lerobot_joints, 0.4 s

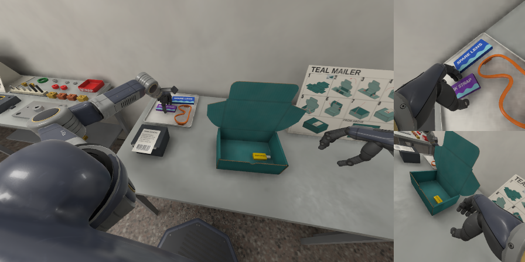R joints 50 64 -40 83 88 -101 -24, 494 -236 152, -15 23 -96, 61 78 9, 46, tips 15 16 124, 21 77 125, 4 77 125, -12 77 122, -28 80 109. L joints 71 81 -90 78 62 -56 33, 569 458 25, 0 0 -100, -95 -33 0, 58, tips 15 -10 124, 24 -83 125, 7 -83 126, -10 -40 66, -21 -39 59. Torso joints 416. Base. Head 27 49. Camera 103 36 524, 58 30 -76, 45 -89 0
{"right_j1.pos": 49.6, "right_j2.pos": 63.9, "right_j3.pos": -40.3, "right_j4.pos": 82.5, "right_j5.pos": 87.9, "right_j6.pos": -101.5, "right_j7.pos": -24.2, "right_grip.pos": 48, "right_thumb_x.pos": 14.8, "right_thumb_y.pos": 16.1, "right_thumb_z.pos": 124.3, "right_index_x.pos": 21.0, "right_index_y.pos": 76.8, "right_index_z.pos": 125.3, "right_middle_x.pos": 4.1, "right_middle_y.pos": 77.0, "right_middle_z.pos": 125.0, "right_ring_x.pos": -12.1, "right_ring_y.pos": 77.4, "right_ring_z.pos": 121.6, "right_little_x.pos": -27.8, "right_little_y.pos": 80.0, "right_little_z.pos": 109.3, "left_j1.pos": 70.6, "left_j2.pos": 80.7, "left_j3.pos": -89.6, "left_j4.pos": 78.4, "left_j5.pos": 61.7, "left_j6.pos": -55.8, "left_j7.pos": 33.1, "left_grip.pos": 60, "left_thumb_x.pos": 14.9, "left_thumb_y.pos": -10.0, "left_thumb_z.pos": 124.4, "left_index_x.pos": 24.0, "left_index_y.pos": -82.7, "left_index_z.pos": 125.5, "left_middle_x.pos": 6.7, "left_middle_y.pos": -82.9, "left_middle_z.pos": 125.6, "left_ring_x.pos": -9.9, "left_ring_y.pos": -40.5, "left_ring_z.pos": 65.7, "left_little_x.pos": -21.5, "left_little_y.pos": -39.1, "left_little_z.pos": 59.4, "t1.pos": 415.8, "forward.pos": 0.0, "left.pos": 0.0, "turn_left.pos": 0.0, "pan.pos": 26.9, "tilt.pos": 49.2}

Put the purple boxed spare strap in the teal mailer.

{"right_j1.pos": 49.6, "right_j2.pos": 63.9, "right_j3.pos": -40.3, "right_j4.pos": 82.5, "right_j5.pos": 87.9, "right_j6.pos": -101.5, "right_j7.pos": -24.2, "right_grip.pos": 48, "right_thumb_x.pos": 14.7, "right_thumb_y.pos": 16.1, "right_thumb_z.pos": 124.3, "right_index_x.pos": 21.0, "right_index_y.pos": 76.7, "right_index_z.pos": 125.4, "right_middle_x.pos": 4.1, "right_middle_y.pos": 77.0, "right_middle_z.pos": 125.1, "right_ring_x.pos": -12.1, "right_ring_y.pos": 77.4, "right_ring_z.pos": 121.6, "right_little_x.pos": -27.7, "right_little_y.pos": 79.5, "right_little_z.pos": 109.2, "left_j1.pos": 70.6, "left_j2.pos": 80.5, "left_j3.pos": -89.7, "left_j4.pos": 78.2, "left_j5.pos": 61.5, "left_j6.pos": -55.6, "left_j7.pos": 33.0, "left_grip.pos": 48, "left_thumb_x.pos": 14.9, "left_thumb_y.pos": -18.0, "left_thumb_z.pos": 124.4, "left_index_x.pos": 24.0, "left_index_y.pos": -74.7, "left_index_z.pos": 125.5, "left_middle_x.pos": 6.7, "left_middle_y.pos": -74.4, "left_middle_z.pos": 125.7, "left_ring_x.pos": -9.9, "left_ring_y.pos": -39.9, "left_ring_z.pos": 65.5, "left_little_x.pos": -21.4, "left_little_y.pos": -38.7, "left_little_z.pos": 59.0, "t1.pos": 415.7, "forward.pos": -0.1, "left.pos": -0.2, "turn_left.pos": 0.0, "pan.pos": 26.8, "tilt.pos": 49.2}
